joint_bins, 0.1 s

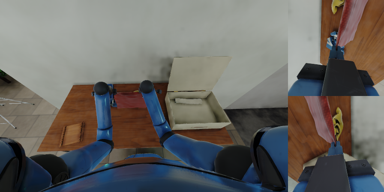R joints -26 20 114 -14 -105 -71, 568 -32 297, 53 0 -85, 85 0 53, 5. L joints -1 15 123 -1 -105 -89, 568 209 297, 53 0 -85, -85 0 -53, 4. Torso joints 756. Base. Camera 104 -3 873, 60 -2 -80, -4 -100 0

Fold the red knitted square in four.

131 127 129 130 128 126 11 124 129 127 126 128 131 0 128 128 128 128
